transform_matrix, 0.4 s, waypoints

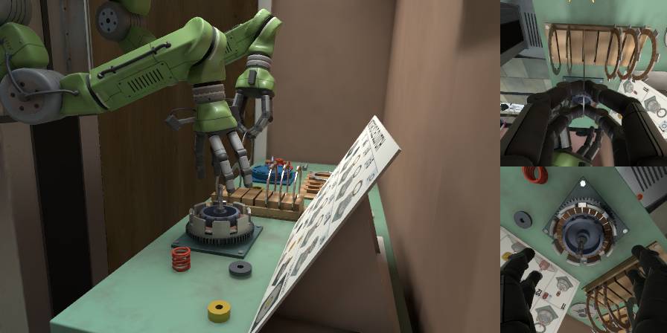R 421 -29 125, 15 6 -99, -78 62 -8, 125, tips 18 -71 147, 18 70 147, -18 70 147, -18 -70 147. L 407 136 195, 1 -31 -95, 99 12 -3, 0, tips 18 6 146, 18 -6 146, -18 -5 146, -18 6 145. Base. Camera 727 -634 306, -37 90 -23, 92 39 2
right matrix: -0.609 -0.778 0.154 0.421 -0.780 0.622 0.061 -0.029 -0.143 -0.083 -0.986 0.125; gripper: 0.125; thumb: 0.018 -0.071 0.147; index: 0.018 0.070 0.147; middle: -0.018 0.070 0.147; ring: -0.018 -0.070 0.147
left matrix: -0.126 0.992 0.009 0.407 0.942 0.122 -0.311 0.136 -0.310 -0.031 -0.950 0.195; gripper: 0.000; thumb: 0.018 0.006 0.146; index: 0.018 -0.006 0.146; middle: -0.018 -0.005 0.146; ring: -0.018 0.006 0.145
base: 0.000 0.000 0.000

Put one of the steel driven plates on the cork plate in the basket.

right matrix: -0.510 -0.749 0.423 0.396 -0.762 0.621 0.182 -0.026 -0.399 -0.229 -0.888 0.155; gripper: 0.126; thumb: 0.018 -0.070 0.147
left matrix: -0.291 0.956 -0.022 0.429 0.876 0.257 -0.409 0.081 -0.385 -0.138 -0.912 0.234; thumb: 0.018 -0.015 0.134; index: 0.018 0.023 0.128; middle: -0.018 0.023 0.128; ring: -0.018 -0.021 0.128
